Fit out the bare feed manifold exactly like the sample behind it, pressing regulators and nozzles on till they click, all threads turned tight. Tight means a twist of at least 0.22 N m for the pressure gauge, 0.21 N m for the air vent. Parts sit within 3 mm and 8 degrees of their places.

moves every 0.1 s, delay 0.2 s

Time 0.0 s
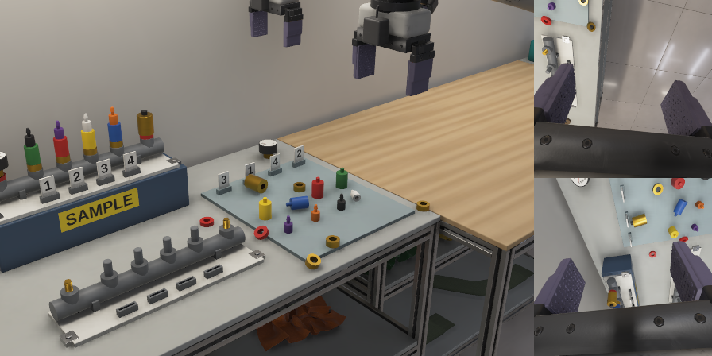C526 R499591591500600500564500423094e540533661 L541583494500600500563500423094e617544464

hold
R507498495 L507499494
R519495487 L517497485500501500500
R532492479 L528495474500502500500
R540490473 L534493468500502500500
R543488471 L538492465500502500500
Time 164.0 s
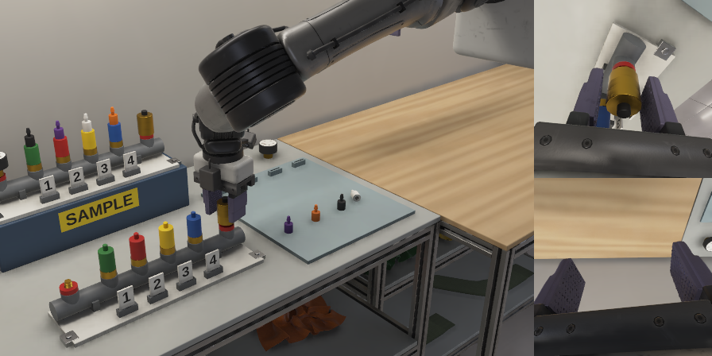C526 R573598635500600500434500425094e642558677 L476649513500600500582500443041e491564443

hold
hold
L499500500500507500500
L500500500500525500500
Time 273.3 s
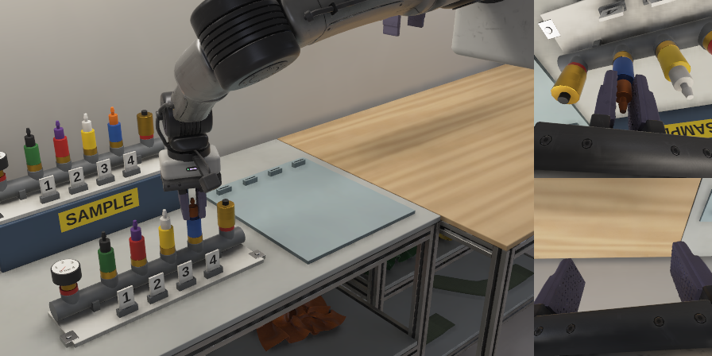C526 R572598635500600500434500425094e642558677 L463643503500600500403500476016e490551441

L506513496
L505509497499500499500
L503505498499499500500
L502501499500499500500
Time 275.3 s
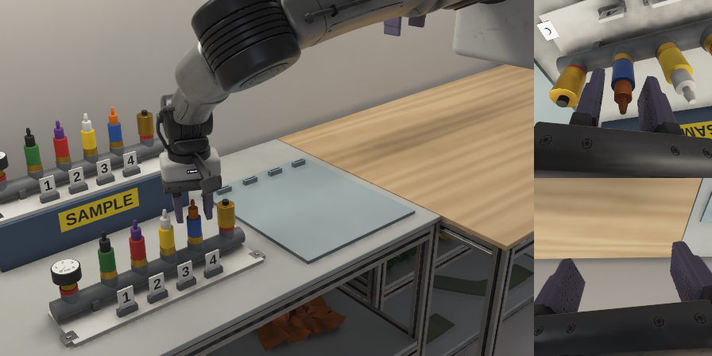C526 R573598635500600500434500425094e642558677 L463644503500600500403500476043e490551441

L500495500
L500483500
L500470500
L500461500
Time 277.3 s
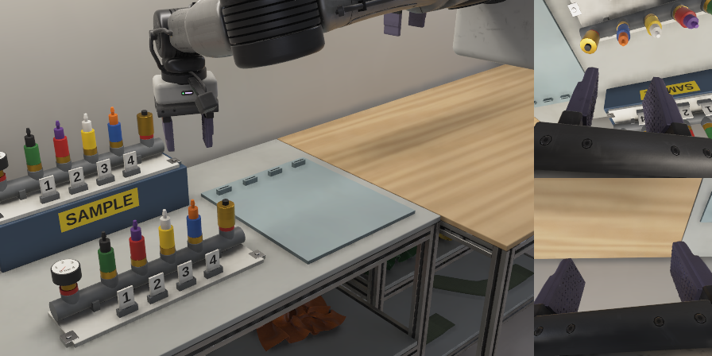C526 R573598635500600500434500425094e642558677 L463611503500600500403500476050e497543432

hold
hold
hold
hold
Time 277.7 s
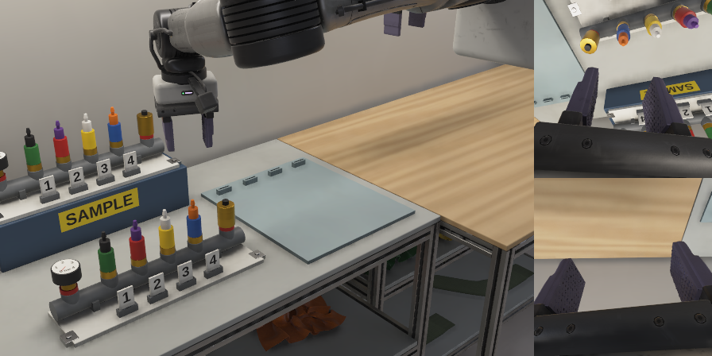C526 R573598635500600500434500425094e642558677 L463611503500600500403500476050e497543432

done
